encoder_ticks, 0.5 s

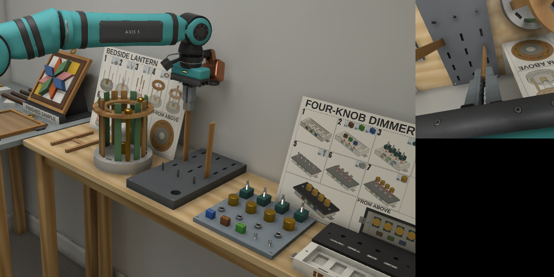R joints 30 18 72 0 89 -20, 742 -389 203, 0 0 -100, 17 98 0, 5. Camera -410 -1043 619, 83 42 -36, 47 -88 7
2386,2257,2867,2048,3064,1825,5

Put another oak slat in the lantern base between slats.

2387,2295,2656,2048,3238,1824,0
